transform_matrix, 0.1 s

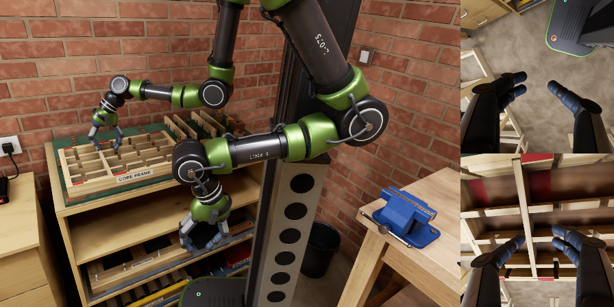R 519 -263 954, 6 3 -100, -86 -50 -7, 42, tips 0 -28 146, 12 31 148, -12 31 147. L 135 229 970, 20 3 -98, -97 -15 -20, 32, tips 0 25 145, 12 -24 146, -12 -24 146. Base. Camera 111 739 1513, -6 -87 -49, -100 2 7
right matrix: 0.504 -0.861 0.060 0.519 -0.863 -0.503 0.034 -0.263 0.001 -0.069 -0.998 0.954; gripper: 0.042; thumb: 0.000 -0.028 0.146; index: 0.012 0.031 0.148; middle: -0.012 0.031 0.147
left matrix: 0.149 -0.968 0.203 0.135 -0.989 -0.146 0.030 0.229 0.001 -0.205 -0.979 0.970; gripper: 0.032; thumb: 0.000 0.025 0.145; index: 0.012 -0.024 0.146; middle: -0.012 -0.024 0.146
base: 0.000 0.000 0.000

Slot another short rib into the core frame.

right matrix: 0.504 -0.862 0.051 0.472 -0.863 -0.504 0.025 -0.326 0.004 -0.056 -0.998 0.958; gripper: 0.040; thumb: 0.000 -0.029 0.145; index: 0.012 0.029 0.147; middle: -0.012 0.028 0.147
left matrix: 0.149 -0.968 0.204 0.134 -0.989 -0.146 0.030 0.228 0.001 -0.206 -0.979 0.970
